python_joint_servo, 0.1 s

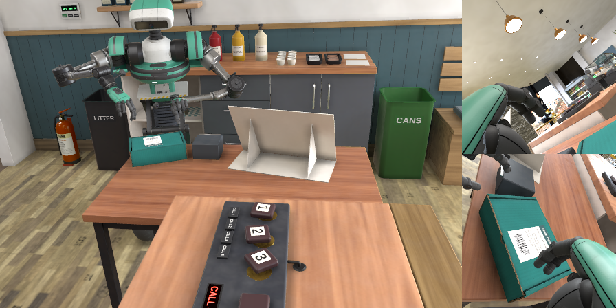R joints 77 59 -65 112 82 -64 3, 499 -143 172, -1 0 -100, 67 74 -1, 70, tips 15 4 124, 24 89 125, 6 89 125, -10 40 66, -22 40 59. L joints 45 42 -82 125 -54 -89 91, 489 92 139, 86 13 -50, -50 -6 -87, 60, tips 15 -9 124, 24 -84 125, 6 -84 125, -10 -40 66, -21 -39 60. Torso joints 241. Base. Camera 2357 170 814, -90 8 -43, 11 99 -5
right.servo_j([1.338, 1.033, -1.127, 1.961, 1.426, -1.123, 0.045])
right.gripper.move(0.070)
right.move_thumb(0.015, 0.004, 0.124)
right.move_index(0.024, 0.089, 0.125)
right.move_middle(0.006, 0.089, 0.125)
right.move_ring(-0.010, 0.040, 0.066)
right.move_little(-0.022, 0.040, 0.059)
left.servo_j([0.781, 0.734, -1.423, 2.181, -0.948, -1.546, 1.586])
left.gripper.move(0.060)
left.move_thumb(0.015, -0.009, 0.124)
left.move_index(0.024, -0.084, 0.125)
left.move_middle(0.006, -0.084, 0.125)
left.move_ring(-0.010, -0.040, 0.066)
left.move_little(-0.021, -0.039, 0.060)
torso.move(0.241)
base.move(0.000, 0.000, 0.000)

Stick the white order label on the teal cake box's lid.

finish()
